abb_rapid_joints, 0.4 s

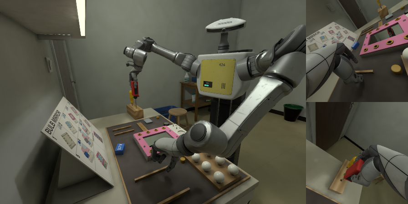R joints 117 85 -115 111 -92 104 -38, 481 -430 245, 3 -1 -100, -21 -98 1, 36, tips 14 25 134, 26 76 135, 7 77 135, -12 75 131. L joints 95 46 -134 83 41 31 50, 714 118 49, 7 -25 -97, -27 93 -26, 27, tips 14 -21 134, 16 -81 135, 7 -47 80, -11 -43 71. Torso joints 686. Base. Camera 1000 444 426, -59 -75 -29, -77 63 -5
T_ROB_R: MoveAbsJ [116.7,84.8,-115.0,111.1,-92.0,103.8,-38.2], vmax, fine, tool0;
T_ROB_R: g_MoveTo 35.6;
T_ROB_R: Set_thumb [14.4,24.9,133.7];
T_ROB_R: Set_index [25.9,76.1,135.3];
T_ROB_R: Set_middle [7.1,77.4,135.2];
T_ROB_R: Set_ring [-11.8,74.7,131.4];
T_ROB_L: MoveAbsJ [94.6,46.3,-134.1,82.6,41.3,31.2,50.1], vmax, fine, tool0;
T_ROB_L: g_MoveTo 27.3;
T_ROB_L: Set_thumb [13.6,-20.5,134.1];
T_ROB_L: Set_index [16.1,-81.3,135.4];
T_ROB_L: Set_middle [6.9,-46.7,80.5];
T_ROB_L: Set_ring [-10.7,-43.4,71.4];
Set_torso [686.1];
Set_base [0.0,0.0,0.0];

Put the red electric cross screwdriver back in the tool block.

T_ROB_R: MoveAbsJ [111.5,83.2,-115.6,112.2,-94.3,99.4,-34.4], vmax, fine, tool0;
T_ROB_R: g_MoveTo 20.5;
T_ROB_R: Set_thumb [16.4,67.0,116.7];
T_ROB_R: Set_index [22.1,51.4,127.4];
T_ROB_R: Set_middle [6.4,63.9,130.9];
T_ROB_R: Set_ring [-11.1,67.7,129.7];
T_ROB_L: MoveAbsJ [94.6,46.4,-134.1,82.7,41.3,31.1,50.0], vmax, fine, tool0;
T_ROB_L: g_MoveTo 27.1;
T_ROB_L: Set_thumb [13.4,-20.7,134.4];
T_ROB_L: Set_index [16.5,-81.7,135.2];
T_ROB_L: Set_middle [6.1,-46.8,80.4];
T_ROB_L: Set_ring [-10.7,-43.4,72.2];
